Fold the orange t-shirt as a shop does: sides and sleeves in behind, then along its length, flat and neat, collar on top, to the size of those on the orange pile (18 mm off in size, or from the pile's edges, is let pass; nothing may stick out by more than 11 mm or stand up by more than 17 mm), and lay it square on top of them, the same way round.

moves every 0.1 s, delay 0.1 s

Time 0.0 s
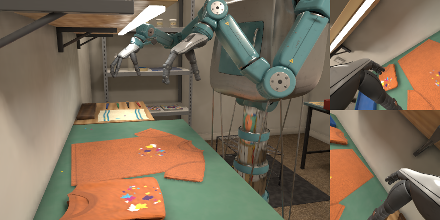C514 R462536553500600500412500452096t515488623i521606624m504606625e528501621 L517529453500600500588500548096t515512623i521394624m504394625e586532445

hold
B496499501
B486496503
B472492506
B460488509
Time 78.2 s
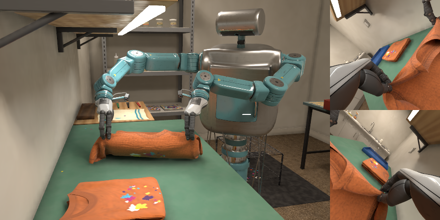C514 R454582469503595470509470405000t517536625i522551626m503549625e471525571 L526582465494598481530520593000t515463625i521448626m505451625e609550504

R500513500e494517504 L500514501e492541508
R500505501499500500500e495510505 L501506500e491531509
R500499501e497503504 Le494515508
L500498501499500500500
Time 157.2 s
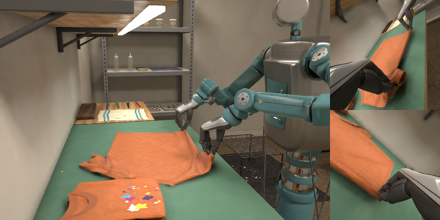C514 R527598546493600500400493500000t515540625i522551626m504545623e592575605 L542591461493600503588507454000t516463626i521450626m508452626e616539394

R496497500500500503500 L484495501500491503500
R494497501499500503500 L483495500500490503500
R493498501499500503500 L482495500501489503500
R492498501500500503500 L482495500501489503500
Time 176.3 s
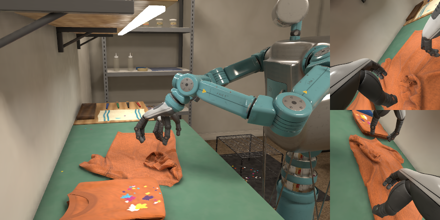C514 R510593504515598509414518452060t515509625i521584625m504584625e569544568 L495580455493600501597507477060t515490625i521415625m504416625e585548418

R500505500e500498501
R500507500e499497501
R499507500e499498501
R499508500
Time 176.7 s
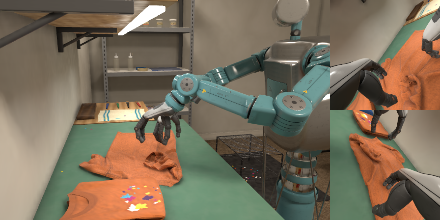C514 R510596504515598509414518452060t515509625i521584625m504584625e568544569 L495580455493600501597507477060t515490625i521415625m504416625e585548418

R499508500
R499508500e500498500
R499508500e500497499 L500500500
R499506500e499497500
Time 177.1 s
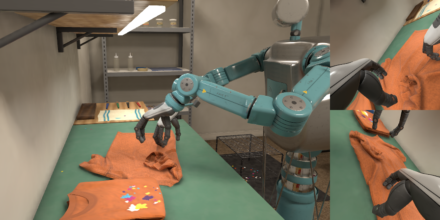C514 R509599504515598509414518452060t515509625i521584625m504584625e568544568 L495580455493600501597507477060t515490625i521415625m504416625e585548418

R501505500e499498501
R501503501e499498503
R502501501e499498505
R503501503e498498507
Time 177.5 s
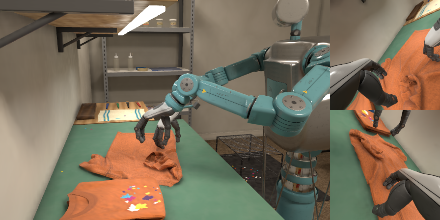C514 R510601504515598509414517452060t515509625i521584625m504584625e568543569 L495580455493600501597507477060t515490625i521415625m504416625e585548418

R503501503e499498508
R504501504e498497508
R505501504m500500501e498498509
R505501504e499499509
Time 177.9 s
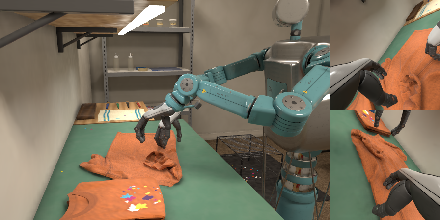C514 R511601505515599509414517452060t515509625i521585625m504584625e567542572 L495580455493600501597507477060t515490625i521415625m504416625e585548418

R505501504
R505501504
R504502503
R503502503
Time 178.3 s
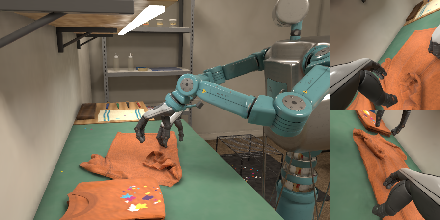C514 R513601507515599509414517452061t515509625i521585625m504585626e566541575 L495580455493600501597507477060t515490625i521415625m504416625e585548418

R503501503m500498500
hold
R501502501m500498499
hold
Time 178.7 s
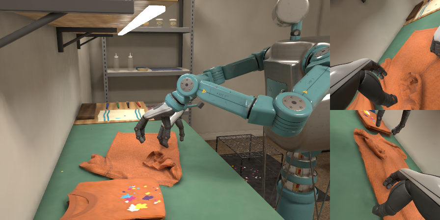C514 R514601507515599509414517452061t515509625i521585625m504585626e566542577 L495580455493600501597507477060t515490625i521415625m504416625e585548418

Ri500499500
L500500501t500498500i500503500m500503500
L499502504500501499500t500495500i500505500m500505500
L498504508500502499500i500505500m500505500
Ri500498500 L498506510500503499500t500496500i500505500m500505500
L498507511500503499500t500496500i500504500m500504500
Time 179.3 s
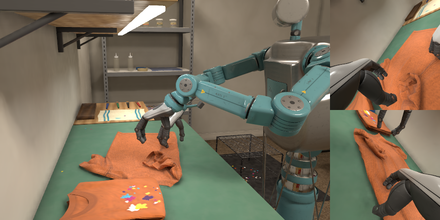C514 R514601507515599509414517452060t515509625i521585625m504584625e566542577 L494581457494600501597506475052t515487625i521419625m504420625e584549419

L498508513500504499500t500494500i500504500m500502500
Rm501500501 L498508514500504499500t500499500i500502500m500501500
L498509513499504499500t500495499i500504499m500502499
L497510512499504499500t500501500i499500500m500501500
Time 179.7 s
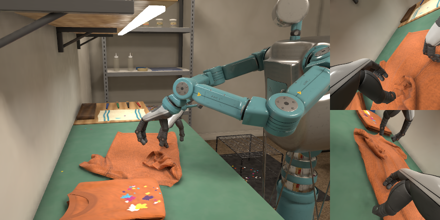C514 R514601507515599509414517452060t515509625i521585625m504584625e566542577 L494584463496600502595505470044t515482625i521424625m504423625e583550422

Ri499498500 L497510511500505499500i500499500
L498510510500505499500
R501501500 L499511506500504499500
Rm499501500 L500511504500504499500
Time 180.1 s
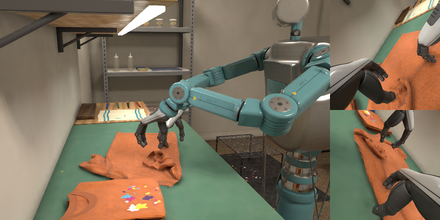C514 R514601507515599509414517452060t515509625i521584625m505584626e566542577 L493588467497600501593503463043t515482625i521424625m504424625e581551426

L500511502
L500512500
Ri500499501 L500512500
L500511500
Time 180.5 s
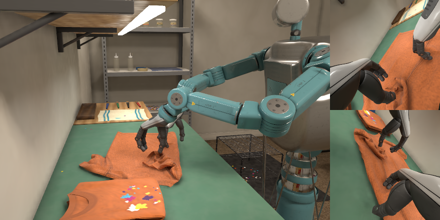C514 R514601507515599509414517452060t515509625i520584625m504584625e566542577 L493593468498600501592502460044t515483625i521423625m504424625e581552427

L500510500
Ri501499500 L500510500
L500509500
L500508500
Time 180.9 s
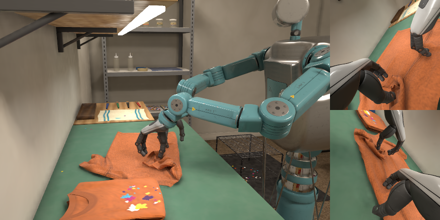C514 R514601507515599509414517452060t515509625i521584626m504584625e566542577 L493598468498600501592502460044t515483625i521423625m504424625e581554428

L500507500
L500506500
Ri500500499 L499504500
hold
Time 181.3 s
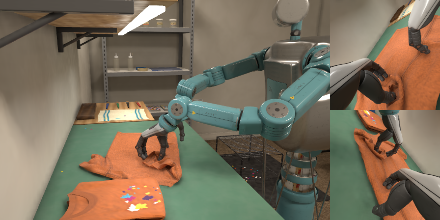C514 R514601507515599509414517452060t515509625i521584626m504584625e566542577 L493601468498600501592502460044t515483625i521423625m504424625e581555429

hold
Rm501500500
Lt500497500i500502500m500503500
Lt500494500i500505500m500505500
hold
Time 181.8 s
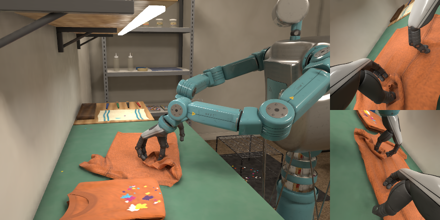C514 R514601507515598509414517452060t515509625i521584625m505584625e566542577 L493601468498600501592502460042t515482625i521424625m504425625e581555429

Lt500495500i500505500m500505500
Lt500495500i500505500m500505500
Ri501500501m499500500 Lt500495500m500505500
Lt500495500i500505500m500505500
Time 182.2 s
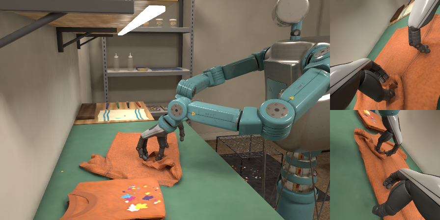C514 R514601507515598509414517452060t515509625i521584625m505584625e566542577 L493601468498600501592502460029t515475625i521431625m504432625e581555429

Lt500495500i500505500m500505500
Lt500495500m500505500
Lt500495500i500505500m500505500
Lt500495500i500505500m500505500
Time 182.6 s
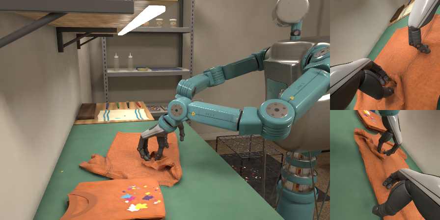C514 R514601507515599509414517452060t515509625i521584626m504584625e566542577 L493601468498600501592502460018t515470625i521436625m504438625e581555429

Lt500495500i500505500m500505500
Lt500495500i500505500m500505500
Ri500500499 Lt500494500i500505500m500505500
Lt500494500i500505500m500505500
